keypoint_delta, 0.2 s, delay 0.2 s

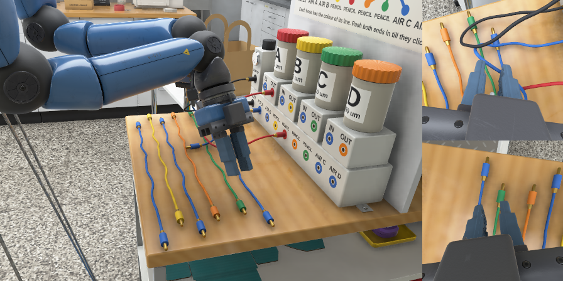R 68 341 563, 33 85 -42, -81 3 -58, 21. L -14 329 871, 11 85 52, 98 0 -20, 21. Base. Camera 415, 2 46 89, 100 -5 0

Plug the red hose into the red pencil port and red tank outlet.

R517514499476501474466500491 L519521498463500515462500491 B500500500
